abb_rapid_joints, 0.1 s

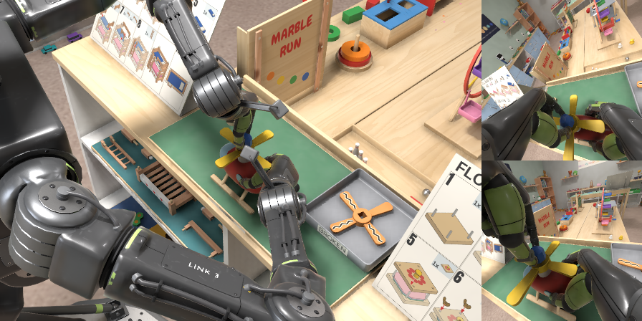R joints 67 47 -98 105 54 -13 74, 450 -30 76, -19 71 -68, 96 28 2, 44, tips 16 18 124, 21 77 126, 4 76 126, -12 71 121, -28 88 110. L joints 98 5 -107 101 71 -100 138, 443 5 158, 0 0 -100, -73 -68 0, 12, tips 14 -27 124, 16 -64 125, 6 -45 63, -10 -43 56, -22 -41 51. Torso joints 399. Base. Camera 17 -716 994, 34 59 -73, 87 -50 0
T_ROB_R: MoveAbsJ [66.7,47.4,-98.5,105.2,54.1,-12.9,74.1], vmax, fine, tool0;
T_ROB_R: g_MoveTo 43.9;
T_ROB_R: Set_thumb [16.5,17.8,124.3];
T_ROB_R: Set_index [21.4,77.0,125.5];
T_ROB_R: Set_middle [4.0,76.3,125.6];
T_ROB_R: Set_ring [-12.5,71.2,121.5];
T_ROB_R: Set_little [-27.5,87.8,109.7];
T_ROB_L: MoveAbsJ [98.4,5.1,-106.6,101.0,70.8,-100.4,138.1], vmax, fine, tool0;
T_ROB_L: g_MoveTo 11.8;
T_ROB_L: Set_thumb [14.4,-27.3,124.1];
T_ROB_L: Set_index [15.6,-63.5,125.4];
T_ROB_L: Set_middle [6.5,-44.7,62.8];
T_ROB_L: Set_ring [-10.4,-43.3,55.9];
T_ROB_L: Set_little [-22.0,-41.4,50.9];
Set_torso [399.0];
Set_base [0.0,0.0,0.0];

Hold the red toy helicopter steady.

T_ROB_R: MoveAbsJ [66.2,47.1,-98.5,104.7,53.8,-13.0,74.1], vmax, fine, tool0;
T_ROB_R: g_MoveTo 29.2;
T_ROB_R: Set_thumb [13.7,50.8,114.4];
T_ROB_R: Set_index [20.2,56.5,121.4];
T_ROB_R: Set_middle [3.9,64.3,122.6];
T_ROB_R: Set_ring [-12.0,67.9,120.9];
T_ROB_R: Set_little [-27.6,88.9,109.6];
T_ROB_L: MoveAbsJ [99.0,6.7,-107.1,103.5,68.1,-97.5,133.3], vmax, fine, tool0;
T_ROB_L: g_MoveTo 0.0;
T_ROB_L: Set_thumb [16.5,-46.7,118.6];
T_ROB_L: Set_index [18.3,-46.7,119.9];
T_ROB_L: Set_middle [6.4,-44.6,63.1];
T_ROB_L: Set_ring [-10.8,-42.8,55.3];
T_ROB_L: Set_little [-21.5,-41.3,51.2];
